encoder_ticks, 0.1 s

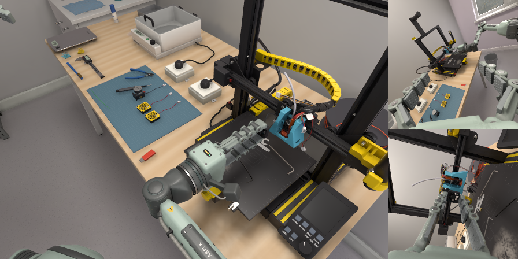R joints 97 85 -103 141 -3 -92 5, 532 -433 202, 81 -58 -2, -2 2 -100, 30. L joints 71 45 -22 102 126 -79 142, 477 93 385, 2 -97 -25, -97 4 -25, 116. Torso joints 224. Camera 167 -421 599, 64 22 -74, 29 -96 -4
3150,3013,878,3654,2017,1003,2099,30,2856,2559,1800,3212,3487,1153,3663,116,224

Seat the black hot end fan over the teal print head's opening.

3143,3036,875,3656,1994,1020,2096,27,2857,2559,1800,3212,3487,1153,3664,116,224
